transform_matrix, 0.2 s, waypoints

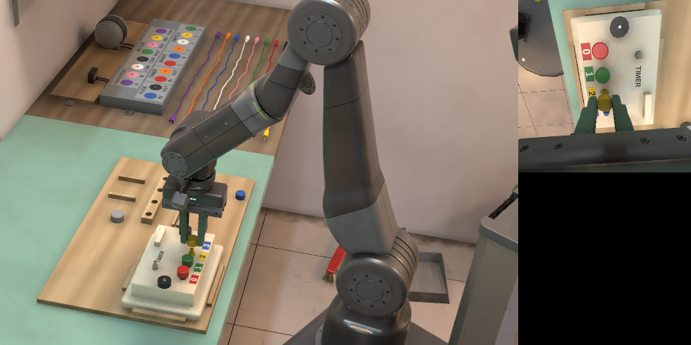R 418 63 107, 0 0 -100, 86 50 0, 20. Base. Camera -423 990 1107, 50 -66 -56, -76 -64 8
matrix: -0.505 0.863 0.003 0.418 0.863 0.505 0.001 0.063 -0.001 0.003 -1.000 0.107; gripper: 0.020
base: 0.000 0.000 0.000

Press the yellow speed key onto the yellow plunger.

matrix: -0.505 0.863 0.002 0.417 0.863 0.505 0.002 0.064 0.000 0.003 -1.000 0.104; gripper: 0.000
